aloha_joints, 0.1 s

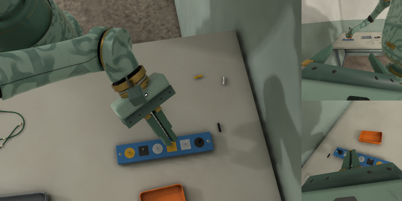R joints -1 62 -24 92 20 -83 131, 380 -631 60, 32 -77 -56, -92 -38 0, 4. L joints 9 32 -13 108 141 -90 117, 358 108 234, -7 -99 -8, -96 9 -26, 110. Torso joints 392. Camera 325 -744 658, 7 31 -95, 96 -27 -2
[0.165, 0.552, -0.218, 1.891, 2.458, -1.569, 2.045, 1.00, -0.012, 1.076, -0.416, 1.609, 0.357, -1.450, 2.287, 0.04, 0.392]

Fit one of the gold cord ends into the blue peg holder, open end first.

[0.165, 0.552, -0.218, 1.891, 2.458, -1.569, 2.045, 1.00, -0.007, 1.066, -0.421, 1.595, 0.345, -1.440, 2.285, 0.00, 0.392]
